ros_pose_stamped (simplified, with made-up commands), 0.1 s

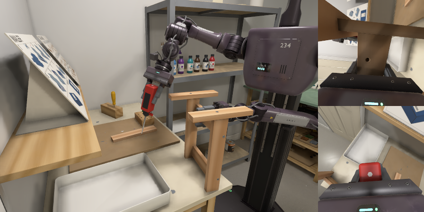R 617 -247 342, 54 2 -84, 35 -92 20, 42. L 458 -118 260, 92 -40 0, 0 -1 -100, 59. Base. Camera 1006 320 574, -57 -74 -36, -79 61 -1
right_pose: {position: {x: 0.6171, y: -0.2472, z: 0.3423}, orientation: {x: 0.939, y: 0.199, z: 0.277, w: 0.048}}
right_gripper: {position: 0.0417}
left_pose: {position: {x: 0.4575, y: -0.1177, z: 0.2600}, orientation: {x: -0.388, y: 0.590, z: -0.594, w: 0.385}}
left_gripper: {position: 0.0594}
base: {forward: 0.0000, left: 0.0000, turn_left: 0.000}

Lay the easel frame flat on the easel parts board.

right_pose: {position: {x: 0.6301, y: -0.2814, z: 0.3131}, orientation: {x: 0.938, y: 0.089, z: 0.330, w: 0.048}}
right_gripper: {position: 0.0317}
left_pose: {position: {x: 0.4573, y: -0.1177, z: 0.2612}, orientation: {x: -0.388, y: 0.589, z: -0.595, w: 0.386}}
left_gripper: {position: 0.0494}
base: {forward: -0.0001, left: 0.0001, turn_left: 0.000}
